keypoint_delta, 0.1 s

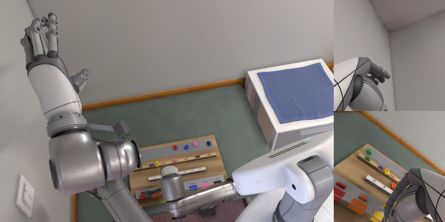R -83 1182 615, 0 100 0, -10 0 100, 0, tips 19 44 122, 19 59 124, 7 48 70, -11 45 62. L -214 383 492, -4 17 99, 37 92 -14, 104, tips 9 10 133, 25 -112 135, 6 -113 135, -11 -113 131. Base. Camera 1235, -6 76 65, 100 8 0

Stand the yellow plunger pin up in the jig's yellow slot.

R500507500t500505498i501494497m500500500r500500500 L500500500500500500500500500 B500500500
